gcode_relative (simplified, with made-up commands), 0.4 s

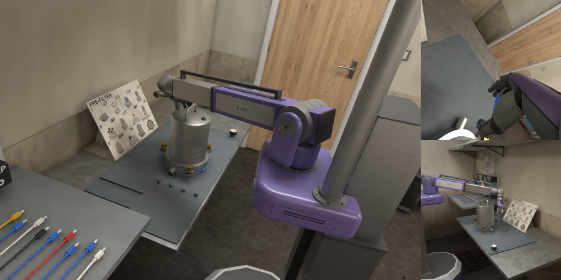R 550 -503 889, -36 8 -93, -23 -97 0, 61, tips 15 10 122, 24 87 123, 6 85 123, -9 31 78, -19 32 70. Base. Camera 194 845 1555, 13 -86 -49, -96 -23 14

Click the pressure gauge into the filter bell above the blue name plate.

G91 G1 X-76.8 Y-79.8 Z-7.3 A-1.9 B-8.0 C-10.5 S48.4
M100 (thumb) 1.0 12.6 -1.0
M100 (index) -0.1 -6.2 0.2
M100 (middle) 0.0 -6.9 -1.0
M100 (ring) 0.0 -1.1 -2.3
M100 (little) 0.6 -0.7 -1.9
